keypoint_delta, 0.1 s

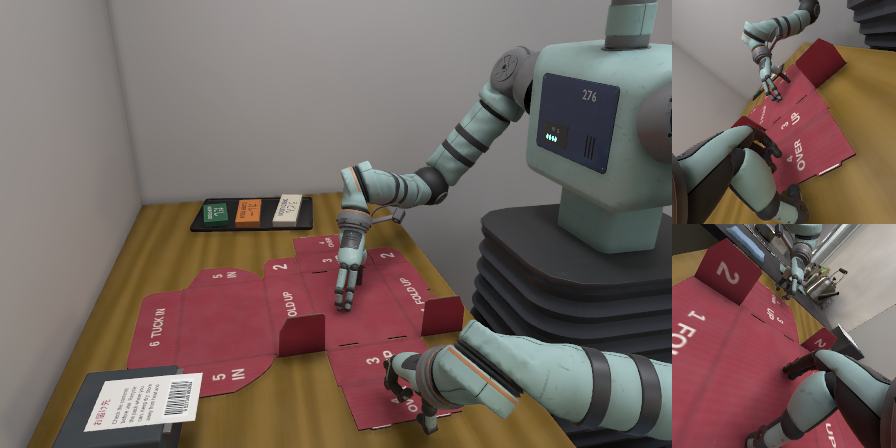R 30 468 748, -2 100 -2, -28 -3 -96, 81, tips 15 -8 103, 18 86 105, 3 86 105. L 93 467 469, -7 99 12, 51 14 -85, 25, tips 13 -13 90, 13 -66 91, 5 -36 62. Base. Camera 481, 0 40 91, 100 0 0

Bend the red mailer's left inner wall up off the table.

R499511501500499487506501515t504504501i500500500m499500501 L499501500500500500500500500t500500501i500500500m500500500 B500500500
